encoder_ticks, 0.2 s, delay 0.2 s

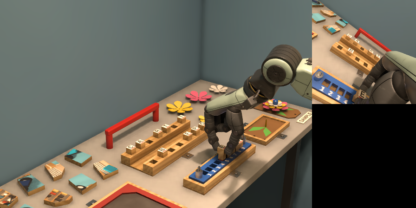R joints -25 -8 116 -11 -73 17, 486 171 64, 0 0 -100, 99 15 0, 5, tips 20 39 148, 22 71 150, 8 54 76, -13 51 67. Torso joints 716. Camera -258 982 670, 71 -57 -41, -63 -77 0
1762,1957,3371,1928,1221,2236,5,20,39,148,22,71,150,8,54,76,-13,51,67,716

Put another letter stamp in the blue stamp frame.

1763,1952,3344,1927,1253,2241,4,20,38,148,22,72,150,8,54,76,-13,51,67,716
